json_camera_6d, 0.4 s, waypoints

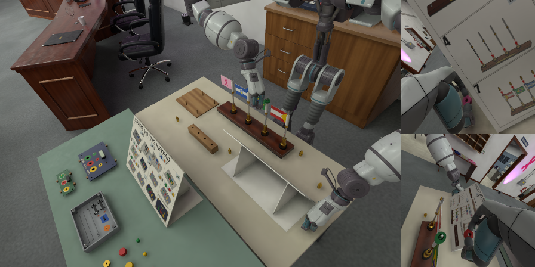R 256 -134 1077, 13 67 73, 8 73 -68, 9, tips 24 36 133, 26 76 135, 9 55 82. L 465 374 962, 13 67 73, 79 -51 33, 9, tips 24 -36 133, 27 -77 135, 9 -54 82. Base. Camera 1017, -14 -67 -73
{"right": {"position": [0.256, -0.134, 1.077], "rotation": [0.988, -0.152, -0.041, 0.085, 0.730, -0.678], "gripper": 0.009, "thumb": [0.024, 0.036, 0.133], "index": [0.026, 0.076, 0.135], "middle": [0.009, 0.055, 0.082]}, "left": {"position": [0.465, 0.374, 0.962], "rotation": [-0.595, -0.534, 0.601, 0.793, -0.514, 0.327], "gripper": 0.009, "thumb": [0.024, -0.036, 0.133], "index": [0.027, -0.077, 0.135], "middle": [0.009, -0.054, 0.082]}, "base": [0.000, 0.000, 0.000]}

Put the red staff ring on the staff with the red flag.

{"right": {"position": [0.341, -0.123, 1.021], "rotation": [0.987, -0.022, -0.161, -0.092, 0.740, -0.666], "gripper": 0.000, "thumb": [0.024, 0.039, 0.132], "index": [0.027, 0.073, 0.134], "middle": [0.009, 0.055, 0.081]}, "left": {"position": [0.465, 0.374, 0.962], "rotation": [-0.595, -0.534, 0.601, 0.793, -0.514, 0.328], "gripper": 0.006, "thumb": [0.026, -0.038, 0.133], "index": [0.027, -0.074, 0.134], "middle": [0.009, -0.055, 0.081]}, "base": [0.000, 0.000, 0.000]}
